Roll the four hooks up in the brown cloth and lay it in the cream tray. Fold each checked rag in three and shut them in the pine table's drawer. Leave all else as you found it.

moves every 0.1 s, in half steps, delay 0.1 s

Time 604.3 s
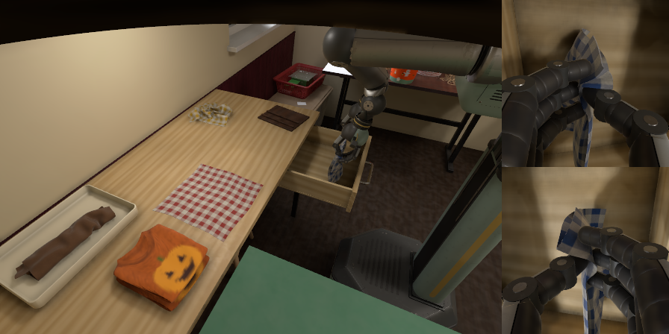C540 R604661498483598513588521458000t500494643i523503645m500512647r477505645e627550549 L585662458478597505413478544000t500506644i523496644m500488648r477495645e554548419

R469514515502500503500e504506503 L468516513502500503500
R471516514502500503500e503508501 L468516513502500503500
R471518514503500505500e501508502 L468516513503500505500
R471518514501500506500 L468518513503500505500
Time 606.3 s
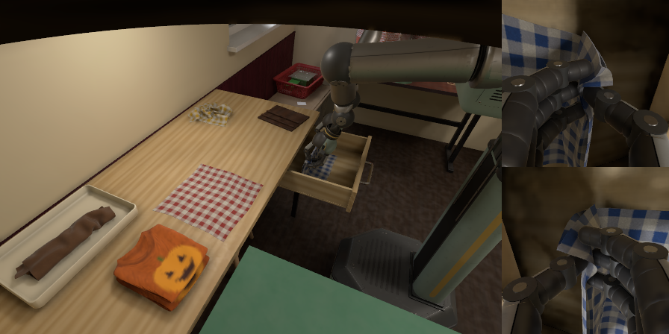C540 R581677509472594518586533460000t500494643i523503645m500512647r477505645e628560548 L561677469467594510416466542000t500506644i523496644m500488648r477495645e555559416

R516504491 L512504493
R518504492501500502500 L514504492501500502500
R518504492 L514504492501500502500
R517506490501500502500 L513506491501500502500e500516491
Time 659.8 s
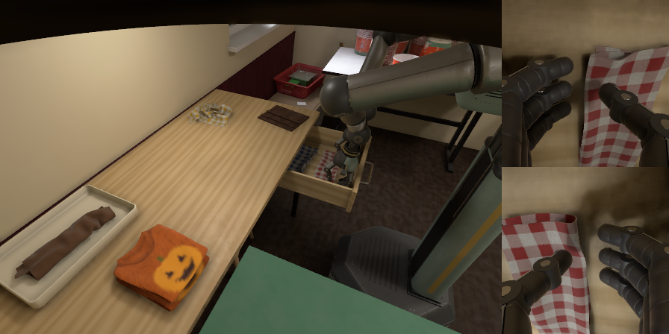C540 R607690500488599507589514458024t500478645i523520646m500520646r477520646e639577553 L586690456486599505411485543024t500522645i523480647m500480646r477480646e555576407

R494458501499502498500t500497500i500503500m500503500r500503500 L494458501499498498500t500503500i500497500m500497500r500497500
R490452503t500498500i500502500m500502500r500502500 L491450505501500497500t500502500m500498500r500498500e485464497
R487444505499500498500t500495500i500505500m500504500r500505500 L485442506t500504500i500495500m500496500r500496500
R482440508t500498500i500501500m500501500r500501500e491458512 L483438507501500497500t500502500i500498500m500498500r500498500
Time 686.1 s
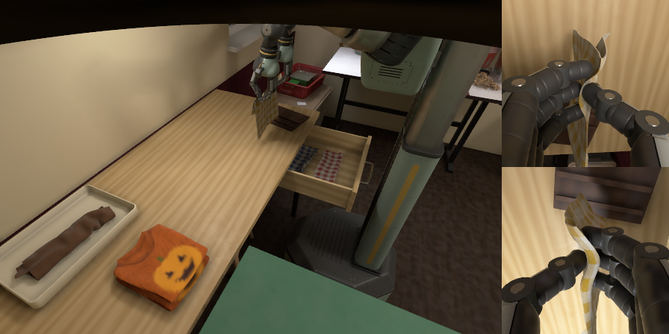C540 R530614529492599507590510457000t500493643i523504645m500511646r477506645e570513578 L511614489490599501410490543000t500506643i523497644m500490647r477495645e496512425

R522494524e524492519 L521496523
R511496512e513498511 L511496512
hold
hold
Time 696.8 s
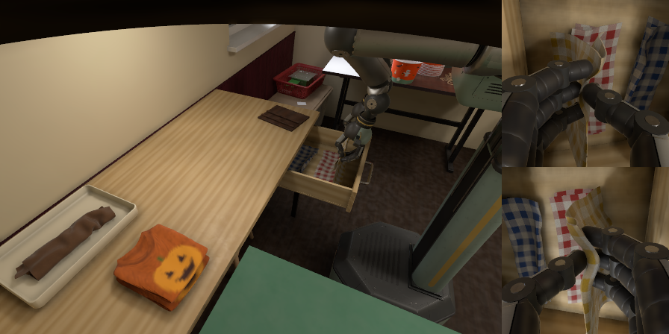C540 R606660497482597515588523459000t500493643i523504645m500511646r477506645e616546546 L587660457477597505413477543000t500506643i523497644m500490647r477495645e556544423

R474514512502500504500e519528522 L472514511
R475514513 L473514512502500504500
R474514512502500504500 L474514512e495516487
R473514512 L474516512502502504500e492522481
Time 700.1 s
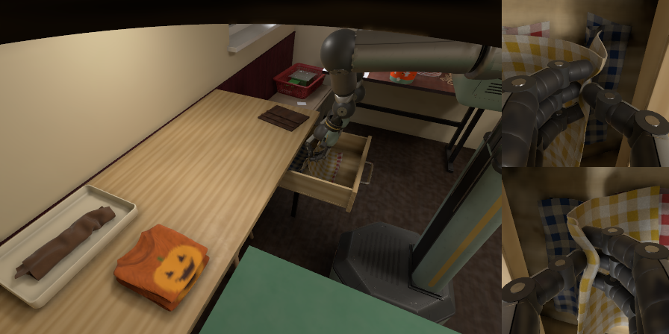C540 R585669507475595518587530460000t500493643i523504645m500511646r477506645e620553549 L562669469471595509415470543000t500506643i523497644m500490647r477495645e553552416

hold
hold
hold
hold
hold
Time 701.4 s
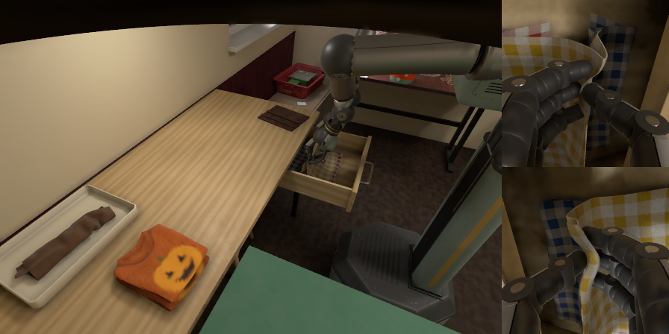C540 R581675509474595519586532461000t500493643i523504645m500511646r477506645e621559550 L562674469469595509415468543000t500506643i523497644m500490647r477495645e554556416

hold
hold
hold
hold
R507500496501500502500 L511500494
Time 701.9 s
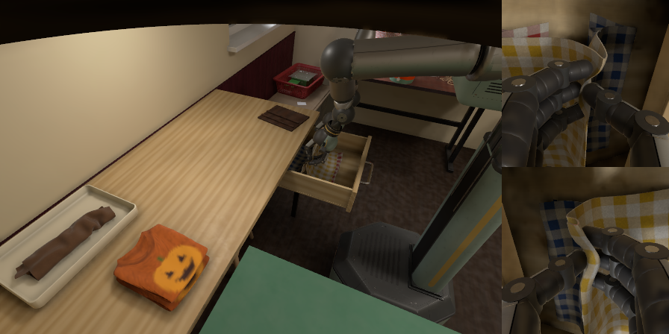C540 R581675509474595519586532461000t500493643i523504645m500511646r477506645e621560550 L562674469469595509415468543000t500506643i523497644m500490647r477495645e554557415

R512500493 L518500491501500502500
R518502491501500502500 L524502489502500504500
R518502491500500504500 L526502488
R521506489500500504500 L529504487501500502500
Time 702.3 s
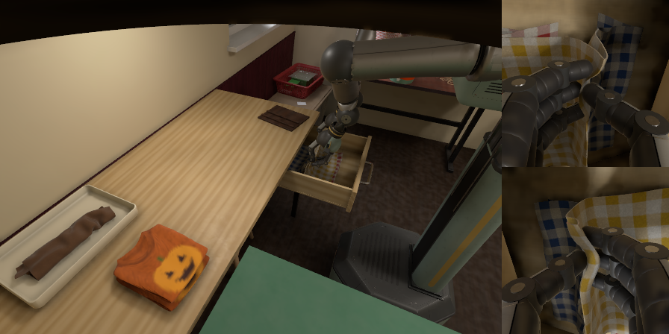C540 R583676508472594519586533461000t500493643i523504645m500511646r477506645e622560549 L566675468468594510416466542000t500506643i523497644m500490647r477496645e554558416

R525508487502500504500 L528508485501500502500i500500501
R526510486503500505500 L528512485501500502500
R525510487e510526501 L527514488502500504500e504528495
R527514488502500504500e519536506 L529516487e504540486
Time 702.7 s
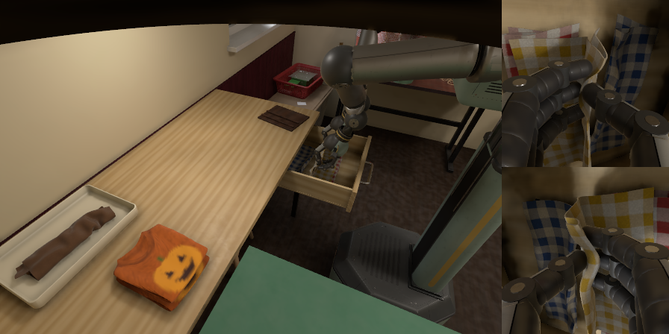C540 R588678505469593520585537461000t500493643i523504645m500511646r477506645e622563549 L571677465466593511416465542000t500506643i523496645m500490647r477496645e555561416

R526516488503500505500t500505498e514532501 L528518485501500502500e506536490
R524518489503498505500 L525520487501500502500
R521518489502498504500 L525524487
R519518490502500504500 L521524489501500502500
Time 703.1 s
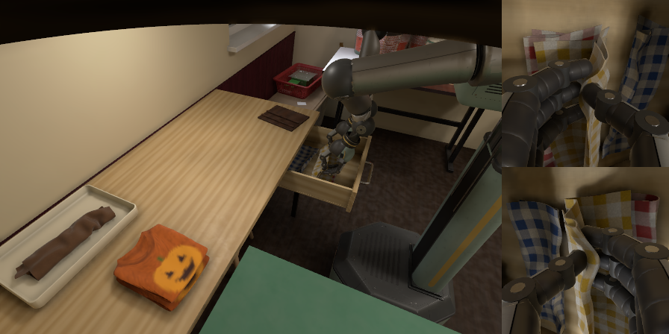C540 R594682503466591521584540463000t500494643i523504645m500511646r477506645e625571549 L578682462465593511417464542000t500506643i523497645m500490647r477496645e557569415

R519518492 L520522491
R515518494501500502500e508520498 L517520493
R511516494501500502500e512522501 L512518493e505524488
R511516494502500504500e514522501 L510518493e505526479
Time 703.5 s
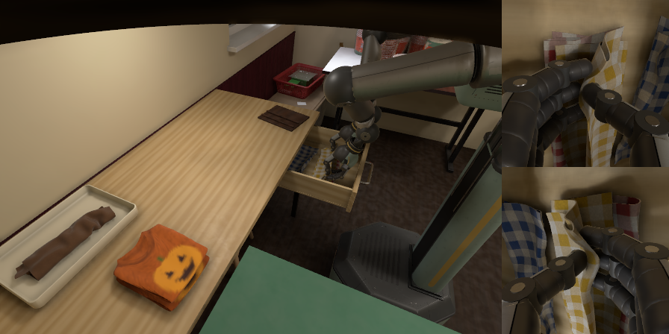C540 R596686502465591522583541463000t500494643i523504645m500511646r477506645e626574548 L581687461464593512417463542000t500506643i523497645m500490647r477496645e559573416

R509514495e514518501 L508514493499500498500e504520482
R507512496501500502500e509514500 L509512495e501514490
R505510497501500502500 L507510496499500498500
R504506498 L504506498
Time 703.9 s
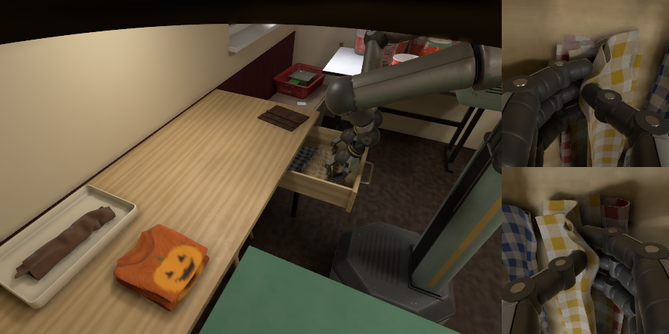C540 R598689501463590523582543463000t500494643i523504645m500511646r477506645e629579548 L583690459465593511417464542000t500506643i523497645m500490647r477496645e560578413

hold
hold
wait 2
R502498499499500498500 L502498499499500498500t500494498r500501500
R504498498498500496500t500503499i500501500m500495499r500500501 L504498498498500496500t500497499i500499500m500506498r500499500
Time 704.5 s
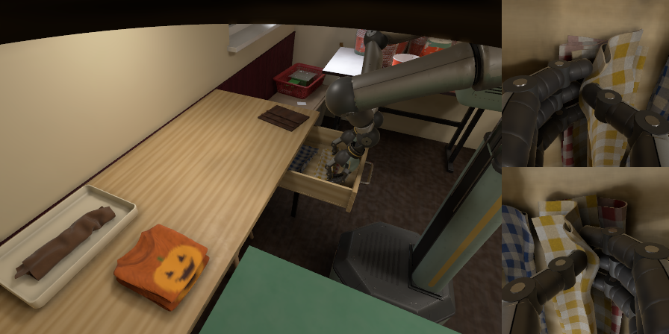C540 R598690501463590523582543463000t500494643i523504645m500511646r477506645e629579548 L583691460466593511417464542000t500506643i523497645m500490647r477496645e560578413

R505498497497500495500t500496501i500506501m500499500r500505501 L503498496498500496500t500504501i500494501m500501499r500494501
R505498497497500495500t500494502i500507501m500500501r500505501 L503498496498500496500t500505502i500494502r500494502
R505498497497500495500t500490502i500510502m500504500r500509501 L505498497500500496500t500510502i500491502m500497499r500491502
R505498497497500495500t500494502i500504501m500502500r500503501 L505498497500500496500t500507502i500496501m500498500r500496501
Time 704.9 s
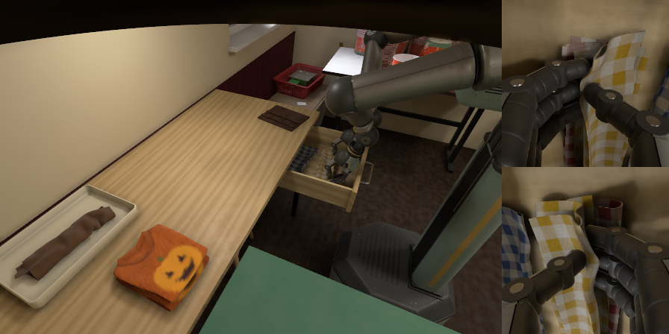C540 R599690500466592521584539462003t500490644i523509646m500511647r477510646e629579548 L583691459469595509416468543001t500509644i523492646m500490646r477491646e559578412

R507498496496500493500t500494501i500505501m500504500r500505501 L505498497497500495500t500507501i500494500m500495500r500495500
R507498496495502491500t500498500i500501500m500501500r500501500 L507498496496500493500t500502500i500498500m500499500r500499500
R509498495495502491500t500495500i500505500m500505500r500505500 L507500496497498490500t500504500i500495500m500496500r500496500
R512500496493500492500t500499500i500501500m500501500r500501500 L506500494497498490500t500501500i500498500m500499500r500498500
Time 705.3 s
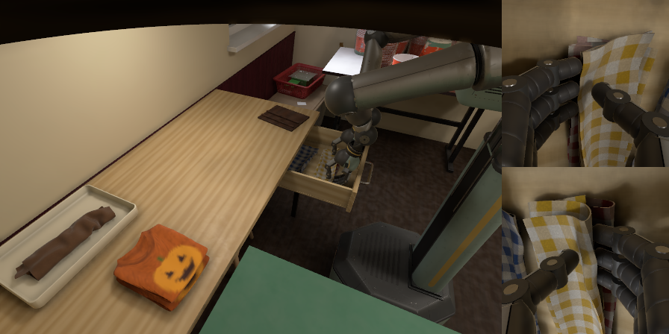C540 R600690500471594519585534461012t500485645i523514647m500514647r477514647e629578549 L584691459472596508414472543011t500515645i523487646m500487646r477487646e559577411

R510500497493500490500t500496500i500504500m500504500r500504500 L506500494497500490500t500503500i500497500m500497500r500496500
R511500499494500489500t500497500i500503500m500503500r500503500 L506500494498500492500i500498500
R511500499495500491500 L505500493498500492500m500498500r500498500
R512500501493500492500t500498500 L505502493497500490500
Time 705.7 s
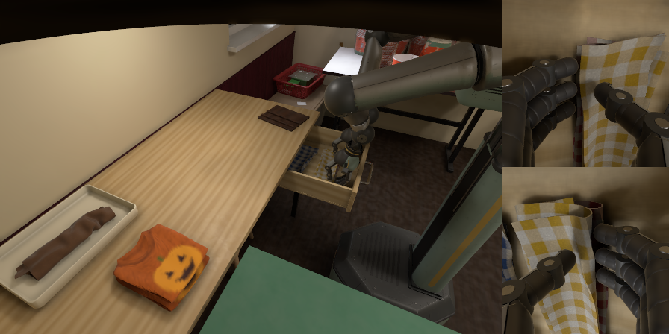C540 R603690499479597514588525459019t500481645i523518647m500518647r477518647e630577551 L586691458480598506412479543016t500518645i523484647m500484646r477483646e558577409

R512500501493502492500 L505502493497500490500
R512500501494502489500 L505500493498500492500
R512500501494500489500 L503500494498500492500
R507500501493500492500 L503500494498500492500
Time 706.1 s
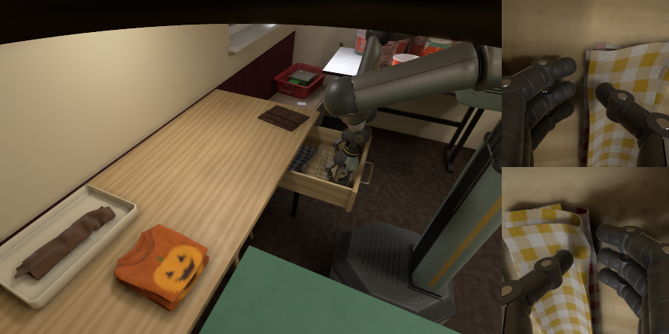C540 R605690499486598510589517458021t500480645i523519647m500519647r477519647e632576553 L587691456487599504411486544017t500518645i523483647m500483646r477483646e557576407

R504498500 L501498497499500494500
R503498501499500498500
hold
L501500497
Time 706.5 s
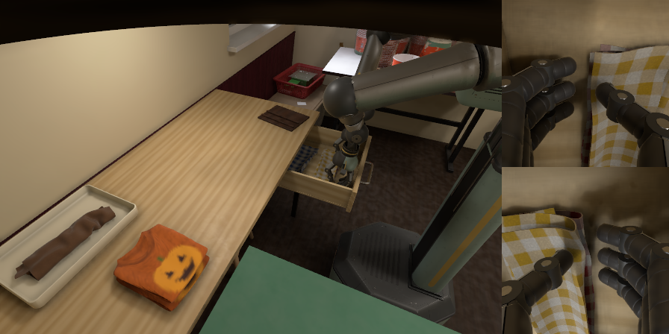C540 R606690500488599507589514457022t500480645i523519647m500519647r477519647e632576553 L587691456490599503411490544017t500518645i523483647m500483646r477483646e557576406

R501496497 L501498497
R501488497 L501488497
R500478500499500498500t500501500m500499500r500499500 L500478500
R501468502i500499500 L498468501
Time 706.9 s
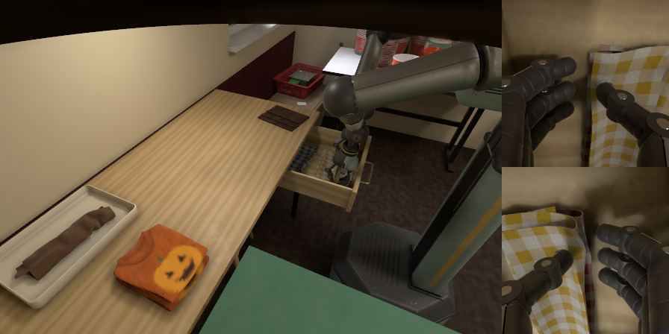C540 R606689500489599507589513457022t500480645i523519647m500519647r477519647e632575553 L587690455490599503411490543017t500518645i523483647m500483646r477483646e557575406

R500462500499500498500t500502500i500498500m500498500r500498500 L498462501
R499454498499500498500t500503499 L497454499
R500446496498500496500t500506498i500497499m500497499r500497499e490466507 L496446497t500501500i500499500m500499500e487464498
R501440493t500502500i500498500m500498500r500498500e489460508 L498440496502500499500e486458496
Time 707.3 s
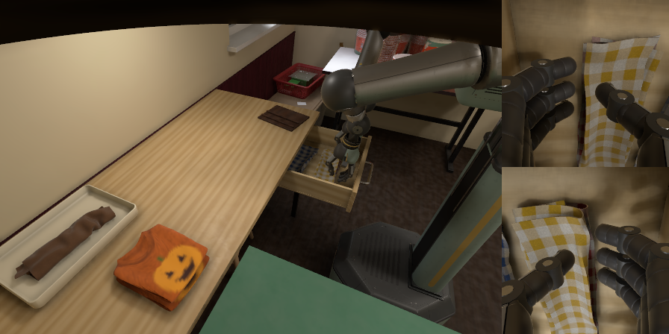C540 R605680500490599506590512457018t500482645i523517647m500517647r477517647e632571555 L586681456490599503410490543017t500518645i523483647m500483646r477483646e555571405

R501438493498500496500t500502500 L499434498r500499500
R500448491496500497500t500499501 L498436496
R501460488t500502501i500497500m500497500r500497500 L497438495t500502500i500499500m500499500r500498500
R513474482498500496500t500502500i500499500m500498500r500498500 L495444487502500499500t500505500i500495500m500495500r500495500
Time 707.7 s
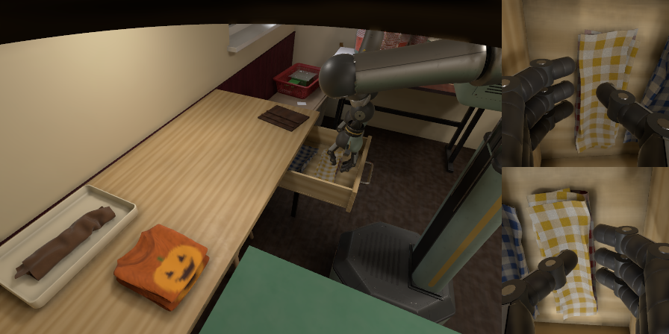C540 R605667498492600504590509457014t500484645i523515647m500515647r477515647e630562557 L585666455491599504410490543019t500519645i523482647m500482647r477482646e551560403

R523482472498500496500t500501500i500499500m500499500r500499500 L487448475t500502500i500499500m500498500r500499500
R537490459498500496500 L481452460t500504500i500496500m500496500r500496500
R550492450499500494500t500503499i500498500m500498500r500498500 L478450451t500501500i500499500m500499500r500499500
R556494447t500501500i500499500m500499500r500499500 L476454443498500501500t500505500i500495500m500496500r500495500
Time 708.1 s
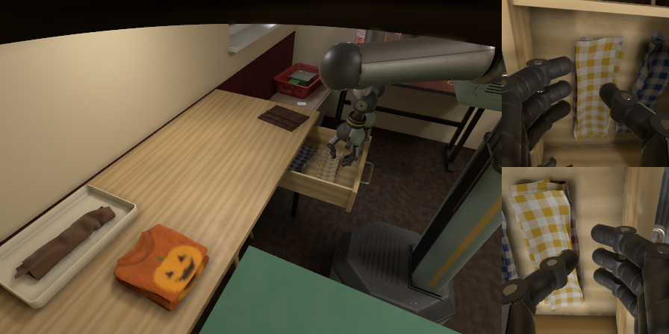C540 R612665491495600502590506457012t500485645i523514646m500514647r477514647e628563555 L582656449491599505410490543026t500523645i523479647m500479647r477479647e549553395

R555496450498500496500t500503500i500496500m500496500r500496500e474514469 L476458438t500501500i500499500m500499500r500499500e495460428
R552502454t500503499i500499499m500498499r500498499e469508464 L478464442t500504500i500496500m500496500r500496500e500464428
R546504455500500500500t500500501i500499500m500499500r500499500e459500454 L480468447t500501500i500499500m500499500r500499500
R545510457501500502500t500500501e464510449 L484472454t500504500i500496500m500495500r500496500
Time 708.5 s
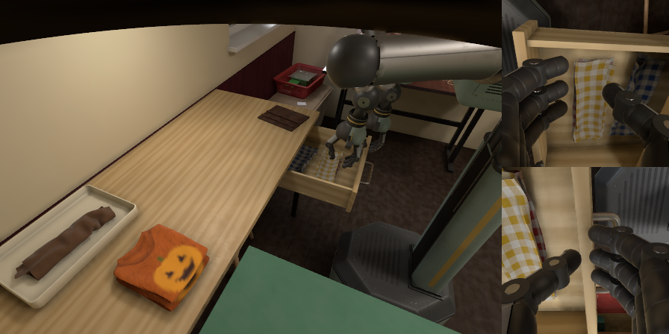C540 R623665481497600502590504457006t500487644i523512646m500511646r477511646e622566548 L577647436491599505410490543031t500525645i523476647m500476647r477476647e548545380

R542514459t500502499i500499500m500499500r500499500e474522452 L488476461t500501500i500499500m500499500r500499500
R537516464t500501500i500499500m500499500r500499500 L491478466501500502500t500504500i500496500m500496500r500496500
R528518471501500502500t500504500i500496500m500496500r500496500 L494480467t500501500i500499500m500499500r500499500
R524526478501500506500t500504500i500496500m500496500r500496500 L494482467t500504500i500496500m500496500r500496500
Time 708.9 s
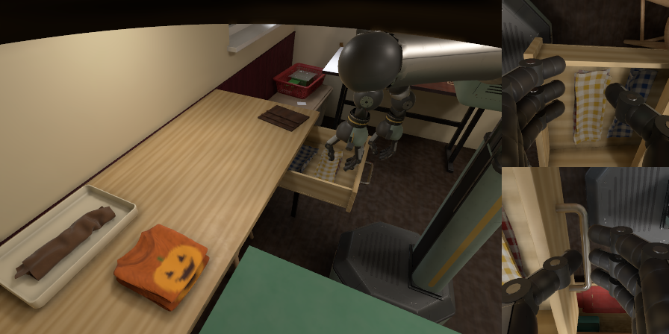C540 R632669472496600502590505457004t500488645i523511646m500510646r477510646e615571535 L574642427490599505410489543038t500528645i523473647m500473647r477473647e550540365

R517532482502500508500t500504500i500496500m500496500r500496500 L494482467t500501500i500499500m500499500r500499500
R514538483505500509500t500505500i500496500m500495500r500495500 L495482466499500503500t500504500i500496500m500496500r500496500
R511542487505500509500t500501500i500501500m500500501r500501500 L496482468t500501500i500499500m500499500r500499500
R508542489503500510500t500504498i500498499m500498499r500498499 L497484470t500504500i500496500m500496500r500496500
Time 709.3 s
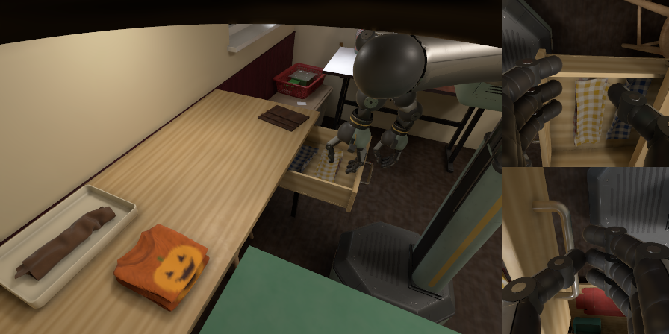C540 R634677468490599505590511457000t500492645i523507646m500507647r477506646e615580527 L572638420489599505411488543043t500531645i523470647m500470647r477470647e553538355

R505540493503500510500t500504498i500498499m500497498r500498499 L496486472t500501500i500499500m500499500r500499500
R505536497505500509500t500507497i500496499m500495498r500496499 L497488474501500502500t500505500i500496500m500496500r500496500
R502532499504500507500 L498488476t500501500i500499500m500499500r500499500
R500530500502500508500t500502499i500500501m500497499r500500501 L498488476t500505500i500496500m500496500r500496500
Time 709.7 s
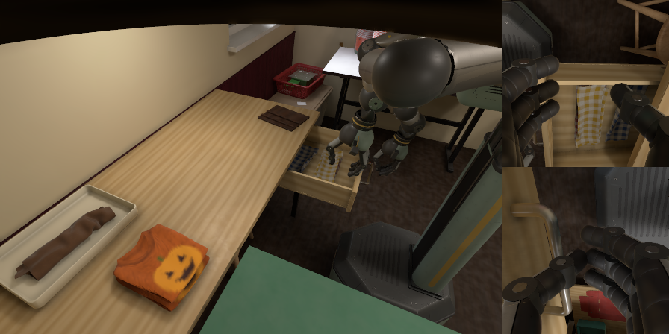C540 R635685467484598508589518457000t500494644i523504645m500508647r477503645e617586523 L571636413489599506411487543048t500534645i523468647m500468647r477467647e558538346

R500528500503500510500i500501501r500501501 L500488479t500501500i500499500m500499500r500499500
R500524500505498509500 L501490481499500503500t500505500i500496500m500496500r500496500
R499518498504498507500e499512480 L500490484t500507500i500493500m500494500r500494500
R502510499501500506500e498506488 L500494491t500510500i500490500m500490500r500490500
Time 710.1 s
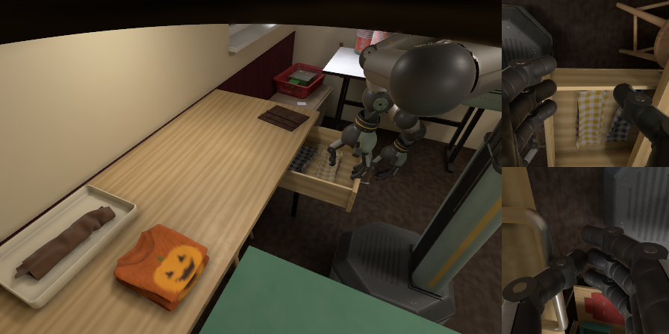C540 R634690467478597511588524458000t500493644i523505646m500508647r477504646e618590520 L571634409488599506411486543053t500536645i523466647m500465647r477465647e560537341

Lt500512500i500489500m500489500r500489500
Lt500513500i500488500m500488500r500488500
Lt500513500i500488500m500488500r500488500
Lt500513500i500488500m500488500r500488500
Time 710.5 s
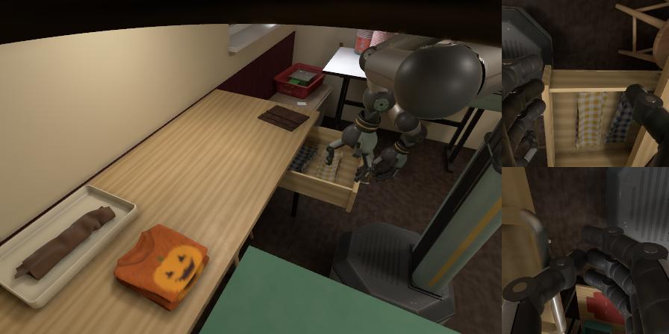C540 R634691467477597511587526458000t500493644i523505646m500508647r477504646e618591518 L570634409488599506411486543077t500548645i523453647m500453647r477453647e561537340

Lt500513500i500488500m500488500r500488500
R501500502 L503498501t500512500i500488500m500488500r500488500
L504498503t500512500i500488500m500488500r500488500
R502500504 Lt500513499i500489499m500488499r500488499
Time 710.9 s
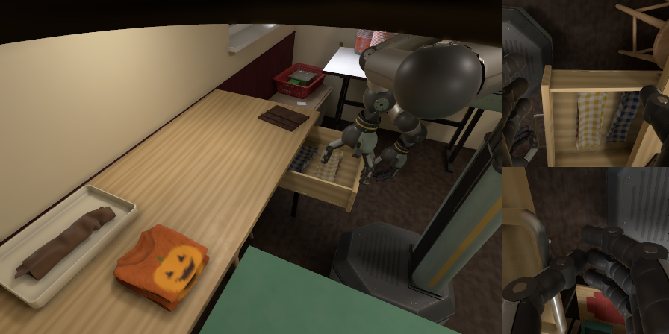C540 R634691467477597511587526458000t500493644i523505646m500508647r477504646e618591518 L570634409488599506411486543109t500563646i523437647m500437647r477437647e561537340

Lt500511500i500489499m500489499r500489499
Lt500506500
Lt500505500i500496500
hold
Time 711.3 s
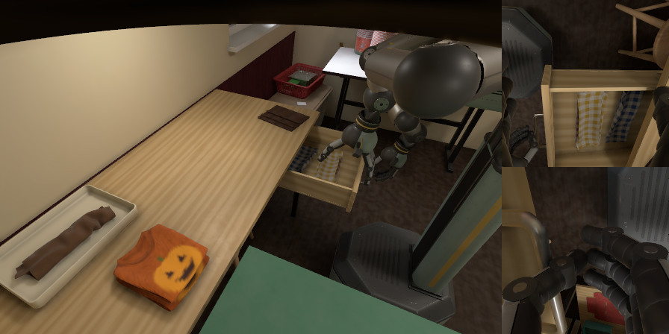C540 R634692467477597511587526458000t500493644i523505646m500508647r477504646e618591519 L570634409488599506411486543126t500573646i523426646m500426646r477426646e561537340

R498500501
R495500503501500502500
R489500506502500504500
R486500508503500505500t500501500
